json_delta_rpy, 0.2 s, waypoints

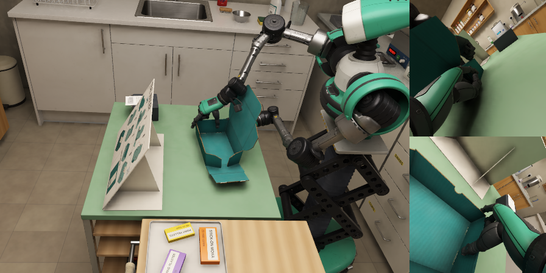R 561 -60 851, 8 -14 -99, 96 27 4, 64, tips 23 -7 124, 21 102 125, 6 41 63, -9 38 58, -21 37 55. L 456 -93 792, 58 23 -78, -73 -27 -62, 0, tips 33 -78 94, 29 -109 121, 5 -40 63, -10 -37 59, -22 -37 54. Base. Camera 572 1133 1683, -1 -80 -60, -99 -5 9

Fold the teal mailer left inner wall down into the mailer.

{"right": {"position": {"x": -0.6, "y": -5.3, "z": -13.8}, "rotation": {"roll": -0.6, "pitch": 0.0, "yaw": 1.3}, "grip": 0.63, "thumb": {"thumb_x": -13.8, "thumb_y": 2.2, "thumb_z": -0.2}, "index": {"index_x": 0.2, "index_y": -1.4, "index_z": 0.4}, "middle": {"middle_x": -0.6, "middle_y": -1.0, "middle_z": 1.3}, "ring": {"ring_x": -0.1, "ring_y": -0.1, "ring_z": 0.1}, "little": {"little_x": 0.7, "little_y": -0.5, "little_z": 0.4}}, "left": {"position": {"x": 0.9, "y": 3.7, "z": -0.7}, "rotation": {"roll": -0.7, "pitch": -0.2, "yaw": 1.1}, "thumb": {"thumb_x": 0.0, "thumb_y": 0.0, "thumb_z": -0.1}, "index": {"index_x": -9.0, "index_y": 0.1, "index_z": 1.0}, "middle": {"middle_x": -0.1, "middle_y": -0.5, "middle_z": 0.3}, "ring": {"ring_x": 0.4, "ring_y": -0.4, "ring_z": 0.5}, "little": {"little_x": 0.2, "little_y": 0.0, "little_z": -0.1}}, "base": {"forward": 0.0, "left": -0.1, "turn_left": 0.0}}
